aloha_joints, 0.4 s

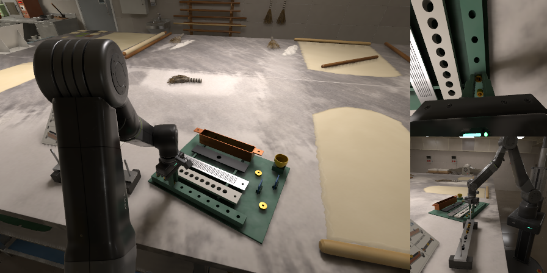R joints 45 40 95 0 45 -56, 337 -374 50, 0 0 -100, -19 98 0, 15. Torso joints 482. Base. Camera -111 -66 677, 53 -59 -61, -74 -67 0
[0.792, 0.700, 1.652, 0.001, 0.789, -0.983, 0.13, 0.482, 0.000, 0.000, 0.000]

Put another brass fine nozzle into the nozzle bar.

[0.789, 0.615, 1.625, 0.001, 0.901, -0.980, 0.00, 0.482, 0.000, 0.000, 0.000]
